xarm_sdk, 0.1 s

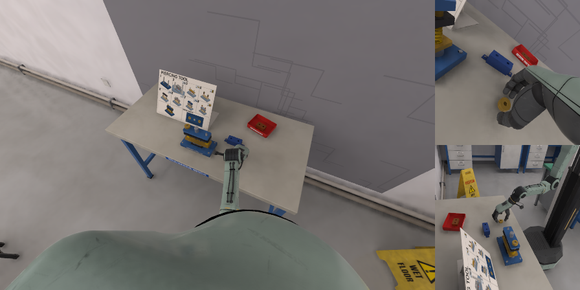R 610 198 830, 0 0 -100, 100 0 0, 46, tips 19 24 148, 31 89 150, 8 89 150, -13 48 80. Base. Camera 94 36 1713, 51 29 -81, 49 -87 0
arm.set_servo_cartesian([610.2, 198.3, 829.7, 180.0, -0.2, 89.9])
arm.set_gripper_position(341)
arm.move_thumb(19.1, 23.6, 148.4)
arm.move_index(31.1, 88.7, 149.6)
arm.move_middle(8.0, 89.0, 150.0)
arm.move_ring(-13.3, 48.2, 79.8)
base.move(0.0, 0.0, 0.0)

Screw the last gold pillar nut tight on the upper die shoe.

arm.set_servo_cartesian([610.3, 198.3, 822.6, 179.9, -0.2, 89.9])
arm.move_thumb(18.7, 22.7, 149.1)
arm.move_index(31.0, 88.7, 149.5)
arm.move_middle(8.5, 88.9, 150.0)
arm.move_ring(-13.3, 48.2, 79.9)
base.move(0.1, 0.0, 0.0)
